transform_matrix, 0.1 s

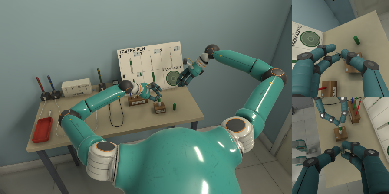R 549 -174 188, 11 62 -78, 99 -16 1, 1, tips 0 -8 146, 12 11 148, -12 8 146. L 565 -56 129, 32 -77 -56, -86 2 -51, 5, tips 0 10 146, 12 -17 147, -12 -7 146. Base. Camera -361 136 863, 78 -10 -62, -17 -98 -6
right matrix: 0.123 0.987 0.106 0.549 0.768 -0.162 0.620 -0.174 0.629 0.005 -0.778 0.188; gripper: 0.001; thumb: 0.000 -0.008 0.146; index: 0.012 0.011 0.148; middle: -0.012 0.008 0.146
left matrix: -0.405 -0.858 0.316 0.565 -0.643 0.021 -0.766 -0.056 0.651 -0.513 -0.560 0.129; gripper: 0.005; thumb: 0.000 0.010 0.146; index: 0.012 -0.017 0.147; middle: -0.012 -0.007 0.146
base: 0.000 0.000 0.000

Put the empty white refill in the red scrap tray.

right gripper: 0.000; thumb: 0.000 -0.006 0.145; index: 0.012 0.010 0.147; middle: -0.012 0.006 0.146
left matrix: -0.403 -0.859 0.315 0.565 -0.643 0.021 -0.766 -0.056 0.651 -0.511 -0.561 0.129; gripper: 0.000; thumb: 0.000 0.007 0.144; index: 0.012 -0.017 0.146; middle: -0.012 -0.002 0.143
